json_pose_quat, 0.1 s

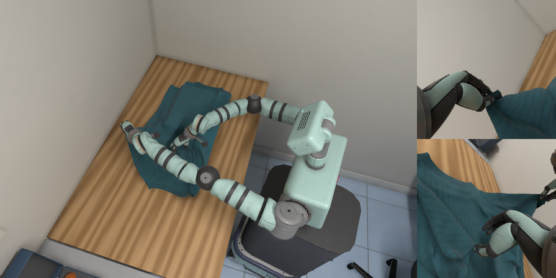R 634 25 868, 9 -10 -99, 72 70 0, 33, tips 13 17 104, 18 62 105, 3 62 105. L 843 126 999, 44 -17 -88, -83 31 -47, 0, tips 14 -37 102, 17 -48 105, 3 -45 104. Base. Camera 239 652 2061, 21 -52 -83, -90 -44 5
{"right": {"position": [0.634, 0.025, 0.868], "rotation": [0.063, 0.389, 0.919, -0.028], "gripper": 0.033, "thumb": [0.013, 0.017, 0.104], "index": [0.018, 0.062, 0.105], "middle": [0.003, 0.062, 0.105]}, "left": {"position": [0.843, 0.126, 0.999], "rotation": [0.136, -0.554, 0.797, -0.198], "gripper": 0.000, "thumb": [0.014, -0.037, 0.102], "index": [0.017, -0.048, 0.105], "middle": [0.003, -0.045, 0.104]}, "base": [0.000, 0.000, 0.000]}

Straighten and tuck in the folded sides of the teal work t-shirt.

{"right": {"position": [0.635, 0.026, 0.858], "rotation": [0.042, 0.388, 0.919, -0.058], "gripper": 0.032}, "left": {"thumb": [0.015, -0.050, 0.097], "index": [0.017, -0.035, 0.100], "middle": [0.004, -0.042, 0.102]}}
